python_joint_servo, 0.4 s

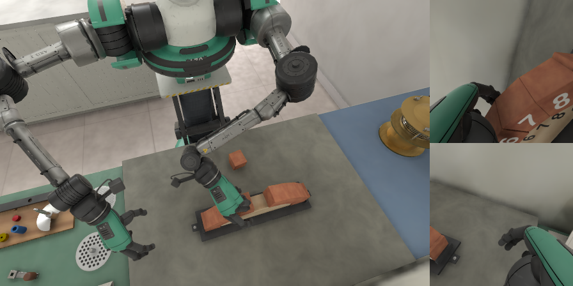R joints 103 71 -116 102 94 -36 37, 516 -262 140, -12 42 -90, 99 0 -13, 77, tips 15 1 124, 24 93 126, 7 93 126, -10 40 66, -21 39 60. L joints 92 3 -110 82 42 -99 68, 528 21 133, 9 66 -74, -100 6 -7, 77, tips 15 -1 125, 24 -92 126, 7 -92 126, -10 -41 62, -22 -40 57. Torso joints 309. Base. Camera 651 -95 759, -49 13 -86, 28 96 -1
right.servo_j([1.801, 1.244, -2.021, 1.779, 1.637, -0.623, 0.646])
right.gripper.move(0.077)
right.move_thumb(0.015, 0.001, 0.124)
right.move_index(0.024, 0.093, 0.126)
right.move_middle(0.007, 0.093, 0.126)
right.move_ring(-0.010, 0.040, 0.066)
right.move_little(-0.021, 0.039, 0.060)
left.servo_j([1.604, 0.049, -1.914, 1.436, 0.726, -1.726, 1.186])
left.gripper.move(0.077)
left.move_thumb(0.015, -0.001, 0.125)
left.move_index(0.024, -0.092, 0.126)
left.move_middle(0.007, -0.092, 0.126)
left.move_ring(-0.010, -0.041, 0.062)
left.move_little(-0.022, -0.040, 0.057)
torso.move(0.309)
base.move(0.000, 0.000, 0.000)

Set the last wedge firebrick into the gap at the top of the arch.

right.servo_j([1.806, 1.249, -2.019, 1.783, 1.637, -0.628, 0.647])
right.move_ring(-0.010, 0.040, 0.065)
left.servo_j([1.662, 0.032, -1.886, 1.444, 0.781, -1.742, 1.163])
left.move_thumb(0.015, 0.000, 0.125)
left.move_index(0.024, -0.093, 0.126)
left.move_middle(0.007, -0.092, 0.125)
left.move_ring(-0.010, -0.041, 0.066)
left.move_little(-0.022, -0.040, 0.059)
torso.move(0.307)
